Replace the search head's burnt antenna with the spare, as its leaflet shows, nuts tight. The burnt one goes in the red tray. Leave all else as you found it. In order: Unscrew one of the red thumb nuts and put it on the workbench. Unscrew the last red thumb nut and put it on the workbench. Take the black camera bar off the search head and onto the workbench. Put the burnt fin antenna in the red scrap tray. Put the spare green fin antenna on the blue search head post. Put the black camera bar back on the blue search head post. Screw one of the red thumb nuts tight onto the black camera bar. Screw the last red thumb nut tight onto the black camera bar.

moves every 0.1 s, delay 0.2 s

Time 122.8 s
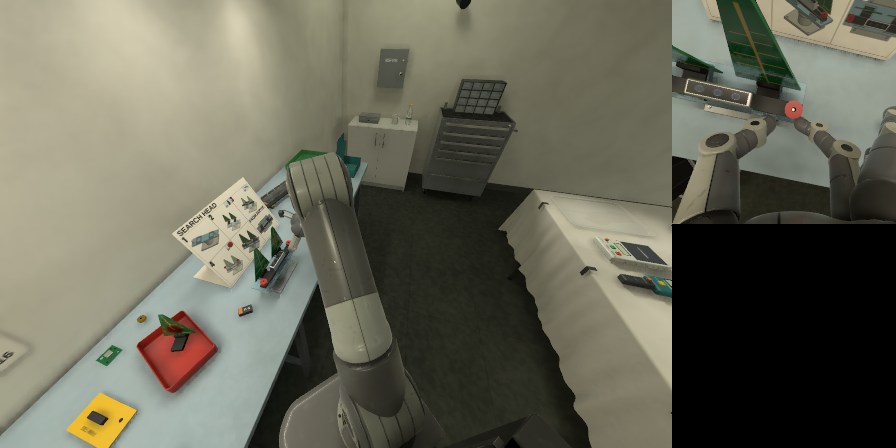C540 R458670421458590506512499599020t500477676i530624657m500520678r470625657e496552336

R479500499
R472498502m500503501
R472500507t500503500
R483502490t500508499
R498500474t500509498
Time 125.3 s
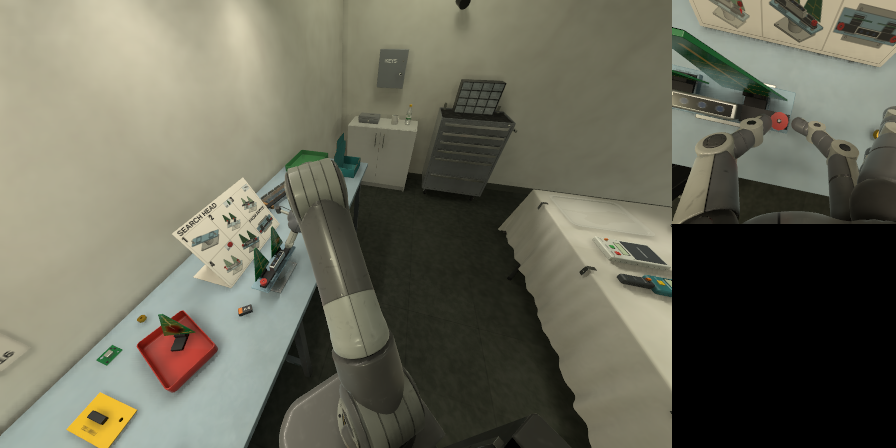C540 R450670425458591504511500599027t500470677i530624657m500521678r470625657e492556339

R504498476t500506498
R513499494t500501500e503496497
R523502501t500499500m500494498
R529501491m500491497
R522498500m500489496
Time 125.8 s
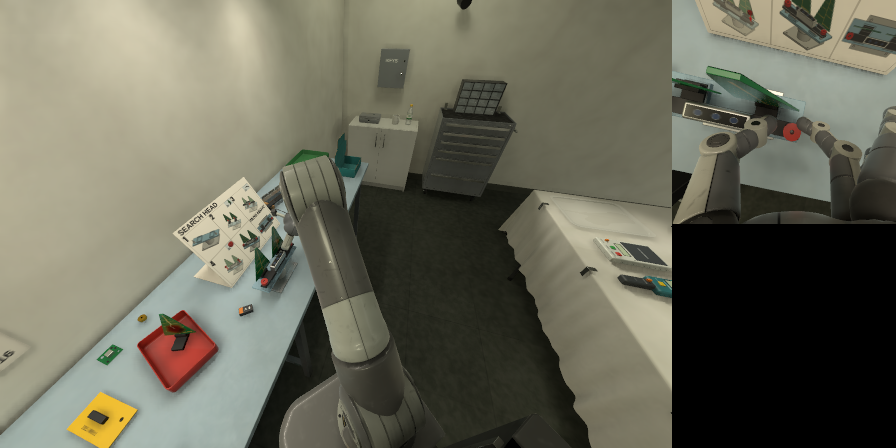C541 R453671419458591505511499599027t500478676i530625657m500528680r470625657e494552333

R510499525m500489496
R495502526m500498499
R483503505m500502501
R475498499
R470500508m500502501
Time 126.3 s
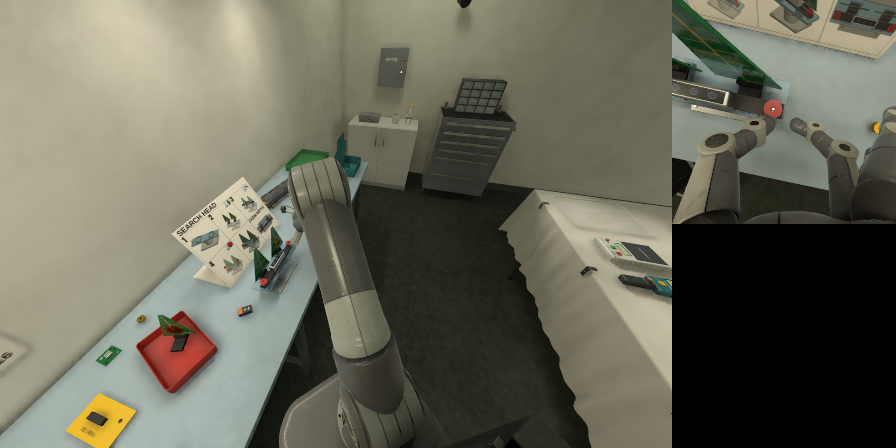C541 R456671424459591505512500599019t500476675i530625657m500519677r470625657e494555338

R477502500
R492504478t500508499
R504499476
R513499494t500501500
R522502500t500499500
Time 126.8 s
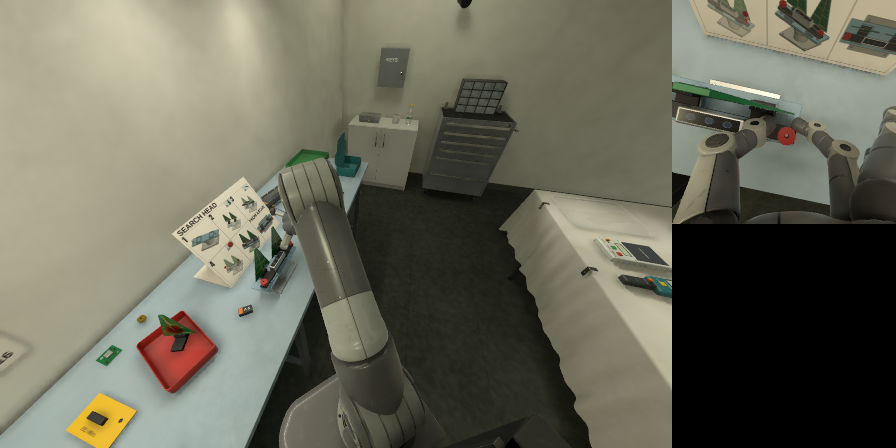C540 R448670419458591505512499599026t500478676i530625657m500527680r470625657e492553335

R528500491m500491497
R521498500m500489497
R510499525m500489497
R496502526m500497500
R483502505m500502501
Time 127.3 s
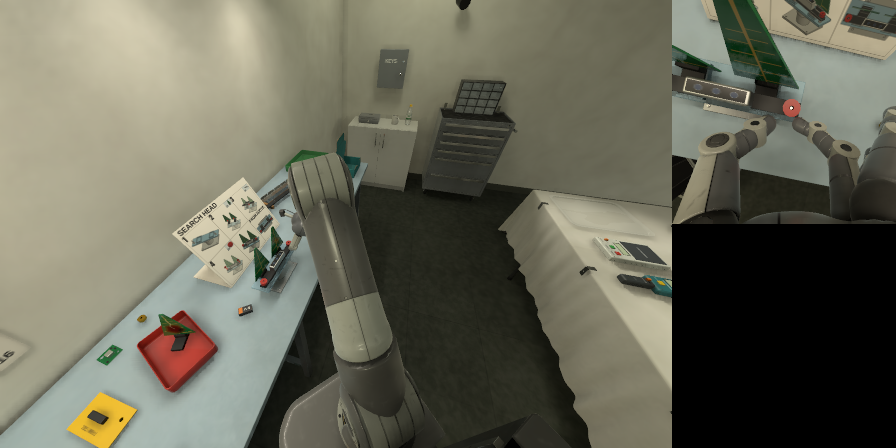C541 R458670424458591505512500599018t500477676i530625657m500518677r470625657e496553337

R475498498
R470499507
R476503500
R491504478t500507499
R504499476
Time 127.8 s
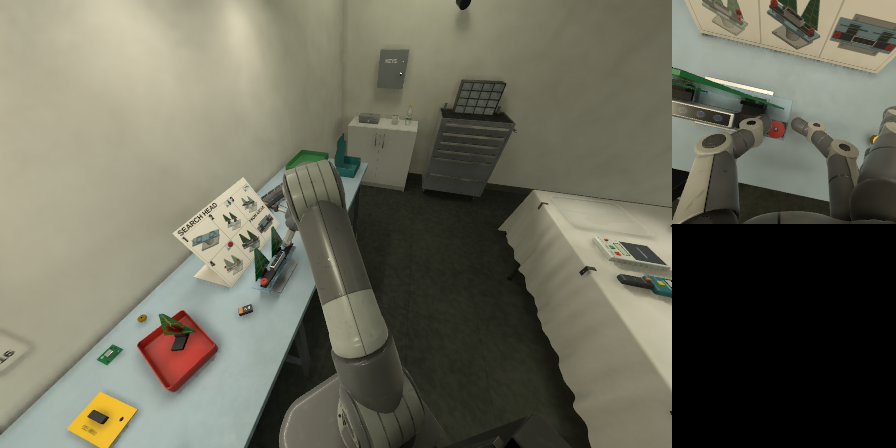C541 R449671424458591504511501599024t500473676i530625657m500520678r470625657e492556337

R513499493
R522502500t500499500
R529500491m500491497e508492495
R522498500m500489496
R509499525m500489496
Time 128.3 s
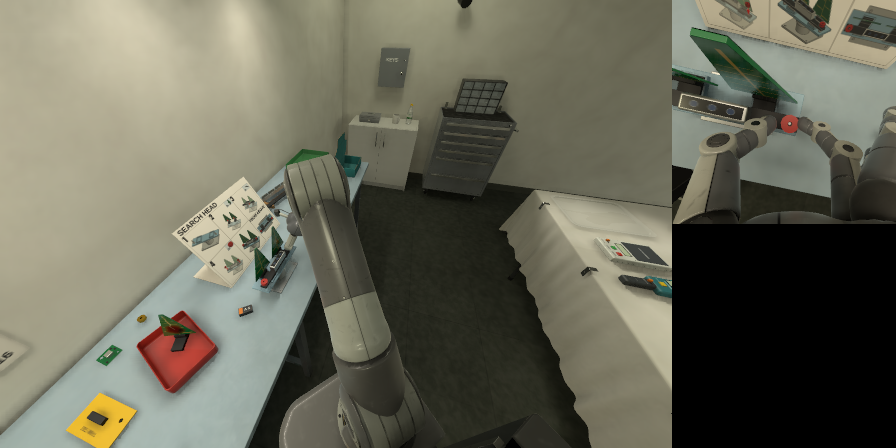C541 R456671418458591505512500599027t500477676i530625657m500528680r470625657e495551333

R496502527m500498500
R483502505m500502501
R475498497
R471500507m500502501
R479502501t500505500
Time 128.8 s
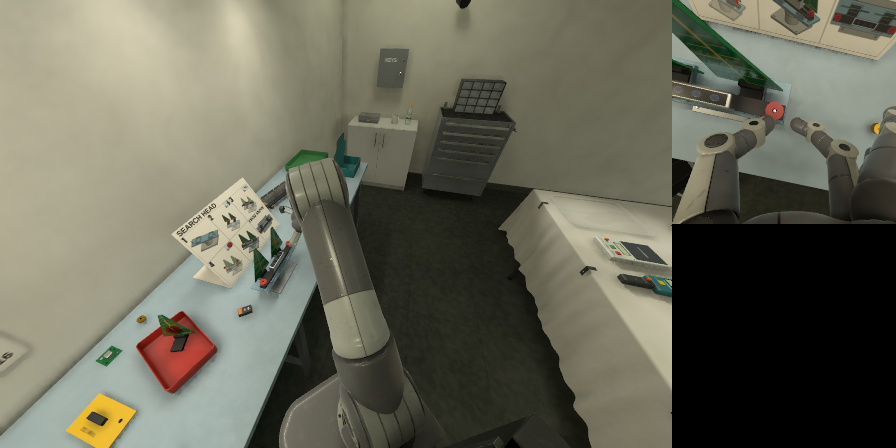C540 R453670425458591504511500599023t500473676i530625657m500520677r470625657e492555339

R491503477t500507499
R503500476t500507499
R513499495t500502500
R523502500t500500499m500494498
R530500491t500499500m500492497
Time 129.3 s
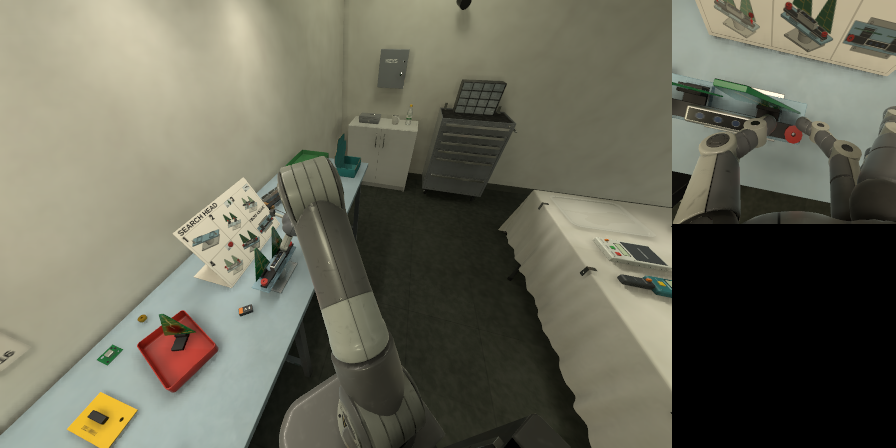C541 R450671419458590505511499599026t500478676i530625657m500527680r470625657e493553334

R526499500m500488496
R510499525m500487496
R494502526m500498499
R482502505m500502501
R475498498
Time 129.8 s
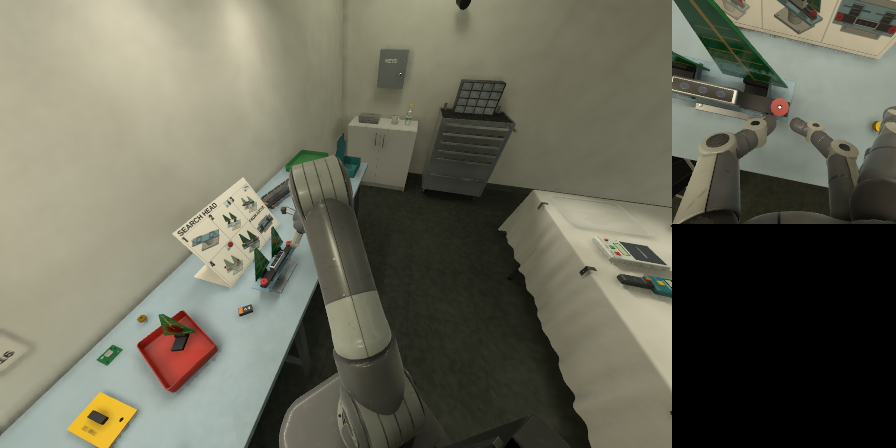C541 R457671424459591504512501599019t500476676i530625657m500518677r470625657e495555337

R470500507t500497501m500504501
R473503504t500491501m500507500
R490509490t500493500
R501508485t500490502
R502505492t500490502
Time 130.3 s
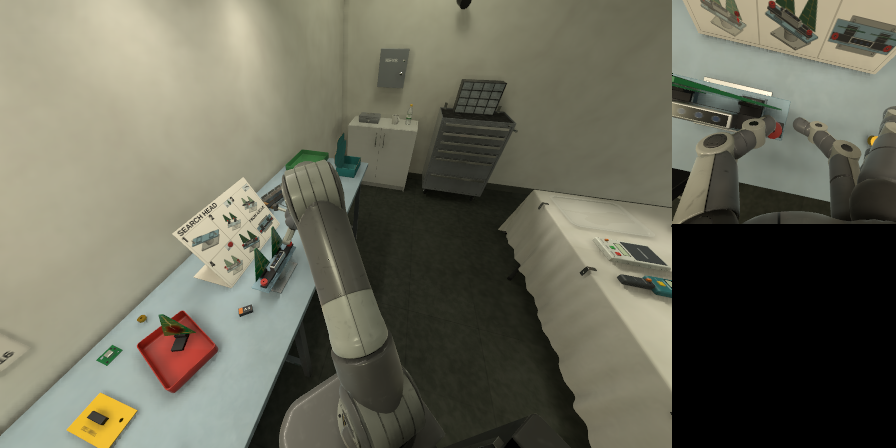C541 R450669424458591504511501599026t500476674i530625657m500525678r470625657e492555337

Rt500498501
Rt500502500
R501500500
hold
R500500500500494500500
